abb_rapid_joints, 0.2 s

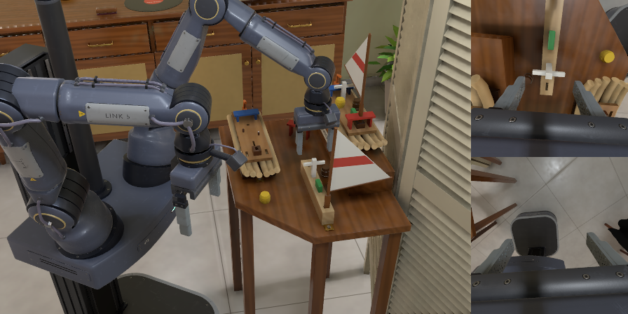R joints -14 10 6 92 -20 85 23, 408 -181 303, 0 0 -100, 0 -100 0, 110. L joints -13 29 -27 91 -8 60 -64, 486 305 144, -1 0 -100, -84 -55 1, 73. Torso joints 486. Base. Camera 811 -841 990, -36 72 -59, 91 41 -4
T_ROB_R: MoveAbsJ [-13.6,10.3,6.4,92.0,-20.1,85.1,23.0], vmax, fine, tool0;
T_ROB_R: g_MoveTo 110.0;
T_ROB_L: MoveAbsJ [-12.5,28.8,-27.4,90.7,-8.1,59.8,-64.5], vmax, fine, tool0;
T_ROB_L: g_MoveTo 72.6;
Set_torso [485.6];
Set_base [0.0,0.0,0.0];

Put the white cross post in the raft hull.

T_ROB_L: MoveAbsJ [-12.2,29.2,-27.2,91.1,-7.9,58.7,-64.5], vmax, fine, tool0;
Set_base [0.0,0.1,0.0];
